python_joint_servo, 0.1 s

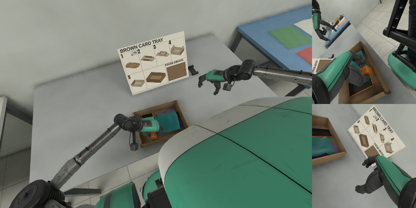R joints 43 96 -54 128 76 -39 14, 402 -305 974, 0 0 -100, 91 42 0, 72, tips 15 4 124, 24 90 125, 6 90 125, -10 40 66, -21 39 60. L joints 58 53 -79 119 88 -54 -42, 322 49 889, -1 -2 -100, 14 99 -2, 23, tips 15 -28 124, 24 -65 125, 6 -66 125, -10 -43 56, -22 -42 51. Torso joints 315. Base. Camera 79 112 1601, 48 -18 -86, -40 -91 -4
right.servo_j([0.748, 1.682, -0.950, 2.230, 1.335, -0.684, 0.239])
right.gripper.move(0.072)
right.move_thumb(0.015, 0.004, 0.124)
right.move_index(0.024, 0.090, 0.125)
right.move_middle(0.006, 0.090, 0.125)
right.move_ring(-0.010, 0.040, 0.066)
right.move_little(-0.021, 0.039, 0.060)
left.servo_j([1.015, 0.931, -1.385, 2.079, 1.532, -0.939, -0.730])
left.gripper.move(0.023)
left.move_thumb(0.015, -0.028, 0.124)
left.move_index(0.024, -0.065, 0.125)
left.move_middle(0.006, -0.066, 0.125)
left.move_ring(-0.010, -0.043, 0.056)
left.move_little(-0.022, -0.042, 0.051)
torso.move(0.315)
base.move(0.000, 0.000, 0.000)

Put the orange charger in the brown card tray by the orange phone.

right.move_thumb(0.015, 0.003, 0.125)
right.move_middle(0.007, 0.090, 0.125)
left.servo_j([0.993, 0.922, -1.397, 2.059, 1.513, -0.918, -0.746])
left.gripper.move(0.008)
left.move_thumb(0.017, -0.045, 0.119)
left.move_index(0.023, -0.056, 0.122)
left.move_middle(0.006, -0.057, 0.121)
